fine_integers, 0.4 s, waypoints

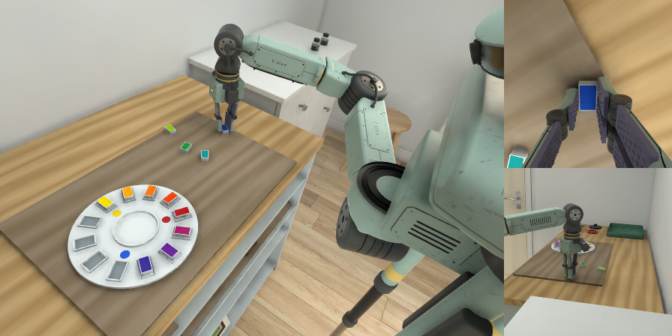R 707 -172 34, 0 -1 -100, -50 -87 0, 20. Base. Camera 274 431 543, 34 -66 -67, -82 -55 12
70651,-17220,3377,30308,-8057,33,1956,0,0,0

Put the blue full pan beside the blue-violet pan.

70536,-16781,6305,30412,-7662,28,1264,-2,-2,0
